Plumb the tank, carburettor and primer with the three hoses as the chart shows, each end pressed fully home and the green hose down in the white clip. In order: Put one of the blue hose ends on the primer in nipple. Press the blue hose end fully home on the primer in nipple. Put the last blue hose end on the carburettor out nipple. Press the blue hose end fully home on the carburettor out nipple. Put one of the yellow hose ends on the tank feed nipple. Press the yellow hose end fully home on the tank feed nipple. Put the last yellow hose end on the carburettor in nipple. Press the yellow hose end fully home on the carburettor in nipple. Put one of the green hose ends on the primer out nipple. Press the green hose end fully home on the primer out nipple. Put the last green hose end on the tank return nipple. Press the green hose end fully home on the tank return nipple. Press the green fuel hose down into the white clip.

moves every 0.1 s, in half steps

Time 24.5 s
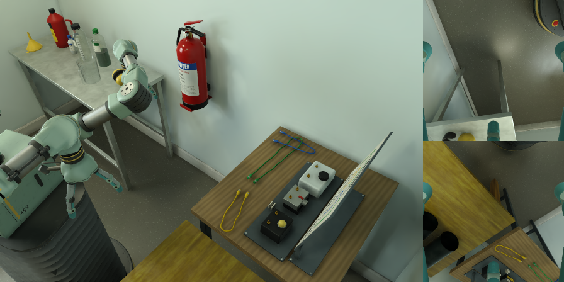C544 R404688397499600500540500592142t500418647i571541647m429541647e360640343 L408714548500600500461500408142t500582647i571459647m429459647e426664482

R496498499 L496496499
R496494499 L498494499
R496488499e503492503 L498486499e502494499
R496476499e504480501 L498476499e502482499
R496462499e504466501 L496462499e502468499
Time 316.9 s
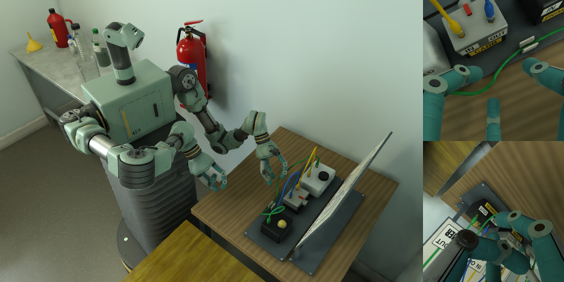C544 R495736434547580462542518589025t500528603i510505646m480511646e442663397 L553752460531577444432477431052t500545647i520488647m471483647e501761522

L476476504487518509500
L476474504489524509500
L474474505490528508500e537482554
L473476507490530508500e535480553
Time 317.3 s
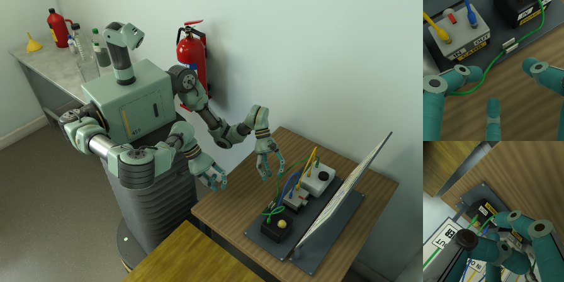C544 R495736434547580462542518589025t500528603i510505646m480511646e442663397 L549748461519574436424469442052t500545647i520488647m471483647e505759529

L471476507490530508500
L467474508489530509500
L462470508489528509500
L458466516491528512500
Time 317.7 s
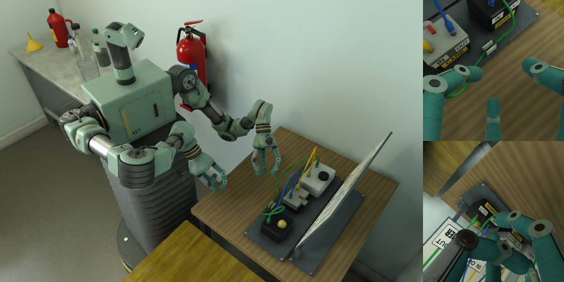C544 R495736434547580462542518589025t500528603i510505646m480511646e442663397 L543744462503571429418462458052t500545647i520488647m471483647e510756537

L454464523492528514500e527476545
L454462533494528515500e530470552
L457462538496526515500e527468553
L466468534497520512500e523472546
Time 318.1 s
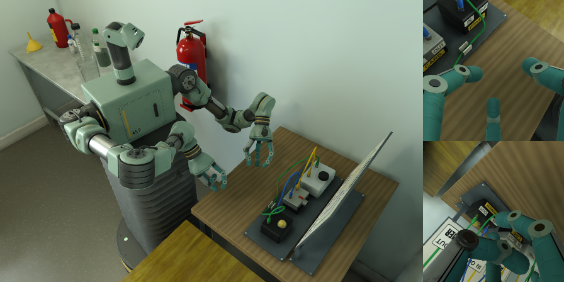C544 R495736434547580462542518589025t500528603i510505646m480511646e442663397 L535738467485568428416453473052t500545647i520488647m471483647e514751546

L476476527499514510500e516480531
L486486515e510490515
L492492506499504502500
L496498501500502500500
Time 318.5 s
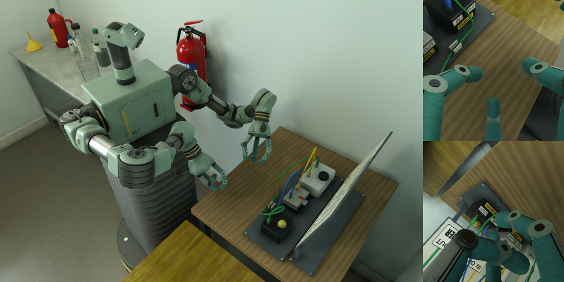C544 R495736434547580462542518589025t500528603i510505646m480511646e442663397 L533736470480567428416450477052t500545647i520488647m471483647e517748550

hold
L498498501
R498498501
R508502500
R523506500502500499500
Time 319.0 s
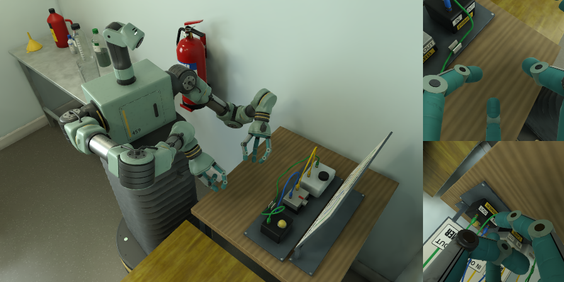C544 R495736434547580462542518589025t500528603i510505646m480511646e442663397 L533736470480567428416450478052t500545647i520488647m471483647e517748551

R548516500507498498500
R568522500509498496500
R585528500511496497500
R593530500511496497500
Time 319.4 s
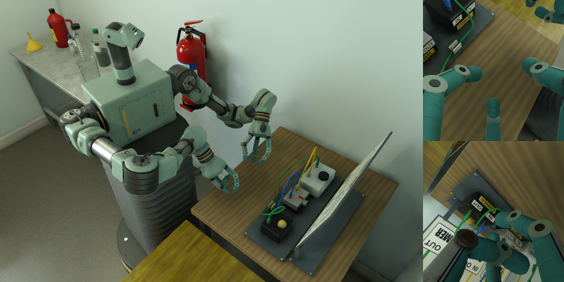C544 R508741434548581467541512590025t500528603i510505646m480511646e444670397 L533736470480567428416450478052t500545647i520488647m471483647e517748551

R596532499511496497500
R596534499510496494500
R596534499510496494500e525558530
R596534499510496494500e526556534
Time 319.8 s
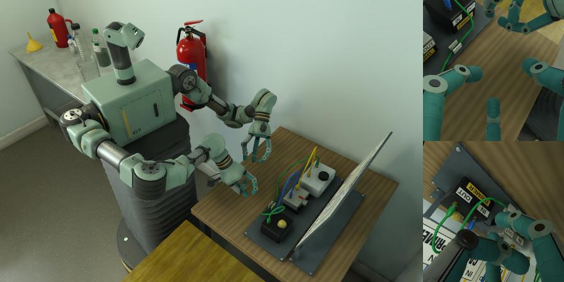C544 R525747434551582473539506592025t500528603i510505646m480511646e447680401 L533736470480567428416450478052t500545647i520488647m471483647e516748551

R589532499509496496500e524552535
R577532498509498496500e522550535
R560532493
R542532489
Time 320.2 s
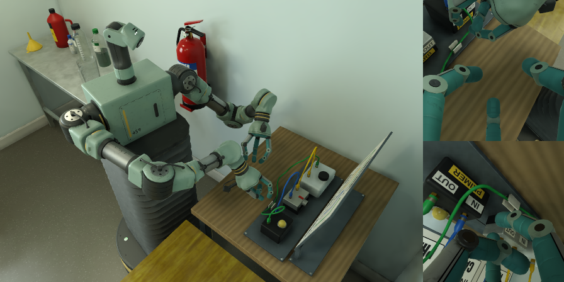C544 R538753434552582478538501592025t500528603i510505646m480511646e451688407 L533736470480567428416450478052t500545647i520488647m471483647e516748551

R528534487
R522532487501498498500
R515530490
R510524492
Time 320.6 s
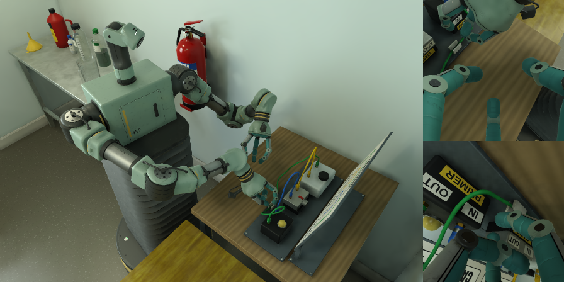C544 R543759432552582478538501593025t500528603i510505646m480511646e452693410 L533736470480567428416450478052t500545647i520488647m471483647e516748551

R503518497
R501514498
R498514501
R498512501
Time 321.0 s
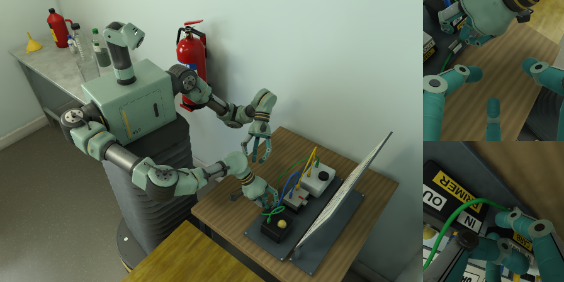C544 R543763431552582478538501593025t500528603i510505646m480511646e452696411 L533736470480567428416450478052t500545647i520488647m471483647e516748551

R498512501
R498510499
R496508499
R496506501
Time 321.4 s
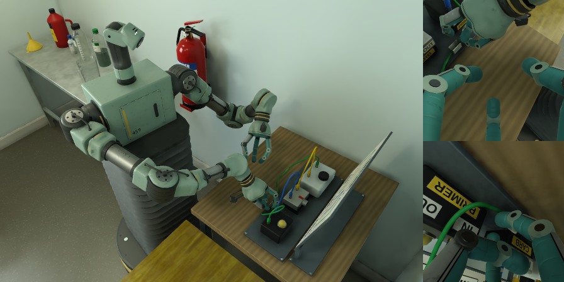C544 R543765431553582478537501593025t500528603i510505646m480511646e452698411 L533736470480567428416450478052t500545647i520488647m471483647e516748551

hold
hold
hold
R498494499
R498492499
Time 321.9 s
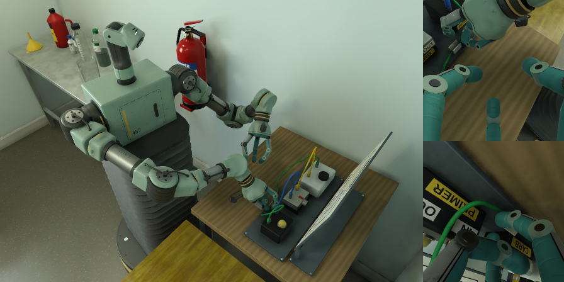C544 R543765431553582478537501593025t500528603i510505646m480511646e452698411 L533736470480567428416450478052t500545647i520488647m471483647e516748551

R498488499
R496484501
R496480501
R496476501
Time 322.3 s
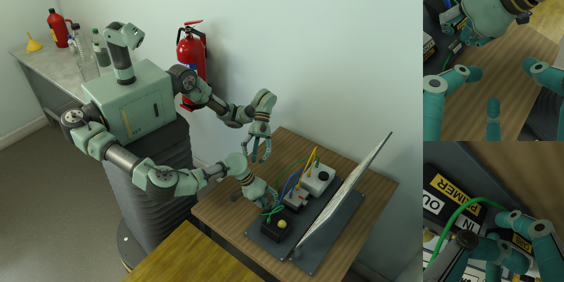C544 R543763431553582478538501593025t500528603i510505646m480511646e452697411 L533736470480567428416450478052t500545647i520488647m471483647e516748551

R493470502
R488462505
R477454510
R464448517500502500500
